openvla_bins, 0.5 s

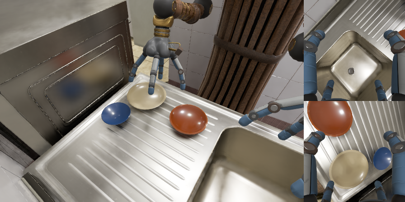R 19 -79 706, -9 92 39, -98 -16 15, 195, tips 0 -110 179, 110 0 179, 0 110 179, -110 0 179. L 297 115 359, -46 74 49, -72 -64 29, 195, tips 0 110 179, 110 0 179, 0 -110 179, -110 0 179. Camera 593, -4 -69 -73

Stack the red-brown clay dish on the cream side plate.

193 170 94 124 132 124 255 128 128 128 128 128 128 128 128 128 128 128 128 128 128 128 128 128 128 255 128 128 128 128 128 128 128 128 128 128 128 128
